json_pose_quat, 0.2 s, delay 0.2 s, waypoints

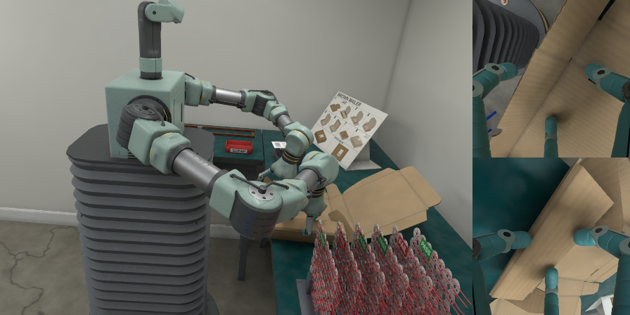R 503 -141 66, 1 33 -94, 0 94 33, 56, tips 0 -34 137, 32 19 139, -32 19 139. L 436 98 29, -28 9 -96, 57 82 -8, 94, tips 0 53 147, 46 -27 147, -50 -29 146. Base. Camera 268 -1028 661, 2 91 -41, 100 1 7
{"right": {"position": [0.503, -0.141, 0.066], "rotation": [0.003, -0.001, 0.986, 0.167], "gripper": 0.056, "thumb": [0.000, -0.034, 0.137], "index": [0.032, 0.019, 0.139], "middle": [-0.032, 0.019, 0.139]}, "left": {"position": [0.436, 0.098, 0.029], "rotation": [0.147, -0.300, -0.942, -0.003], "gripper": 0.094, "thumb": [0.000, 0.053, 0.147], "index": [0.046, -0.027, 0.147], "middle": [-0.050, -0.029, 0.146]}, "base": [0.000, 0.000, 0.000]}

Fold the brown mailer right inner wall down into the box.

{"right": {"position": [0.505, -0.141, 0.059], "rotation": [0.004, 0.002, 0.982, 0.189], "gripper": 0.059, "thumb": [0.000, -0.039, 0.142], "index": [0.033, 0.019, 0.139], "middle": [-0.031, 0.019, 0.139]}, "left": {"position": [0.435, 0.098, 0.020], "rotation": [0.156, -0.299, -0.942, -0.010], "gripper": 0.101, "thumb": [0.000, 0.054, 0.146], "index": [0.046, -0.026, 0.147], "middle": [-0.061, -0.032, 0.146]}}
